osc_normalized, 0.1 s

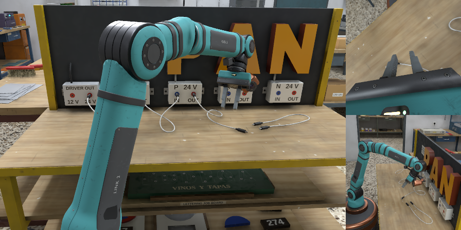R 352 -569 98, -38 38 -85, 71 71 0, 32. Camera -458 -14 440, 86 -36 -37, -38 -92 1

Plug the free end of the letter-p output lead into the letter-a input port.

[-0.018, -0.020, -0.011, -0.005, 0.001, 0.185, 0.43]
